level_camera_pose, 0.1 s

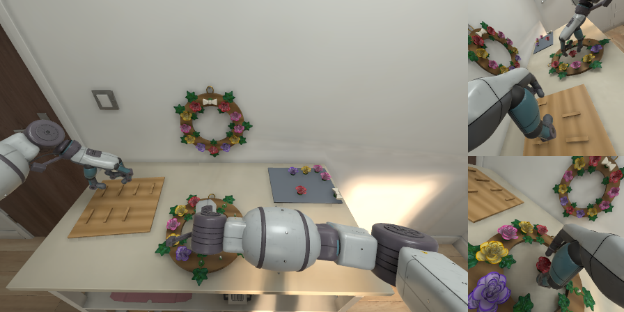R -98 636 399, -2 99 14, -11 -14 98, 32, tips 21 22 154, 22 94 155, 9 54 93. L -439 527 499, 0 100 0, -94 0 -35, 31, tips 24 -23 135, 24 -93 136, 8 -55 93. Base. Head 0 38. Camera 670, 0 62 79, 100 0 0
R476659350498599514489486598032t500500500i500500500m500500500 L390632375500600500406500465031t500500500i500500500m500500500 B500500500 E500500

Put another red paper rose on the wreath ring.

R476660350498599514489486598031m500501500 L390632375500600500406500465030
